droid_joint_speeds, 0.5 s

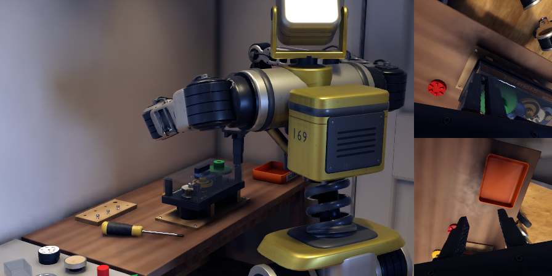R joints 92 22 -89 40 -90 93 -126, 613 -241 187, 0 0 -100, -57 -82 0, 46. L joints 72 -1 -73 77 -112 102 115, 438 -65 127, 0 0 -100, -68 73 0, 8. Torso joints 378. Base. Camera -1038 776 600, 87 -44 -24, -45 -89 0

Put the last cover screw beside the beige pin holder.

[0.00, 0.00, 0.00, 0.00, 0.00, 0.00, 0.00, 0.58, -0.04, -0.01, 0.06, 0.00, -0.05, 0.04, 1.12, 1.00, 0.000, 0.000, 0.000, 0.000]
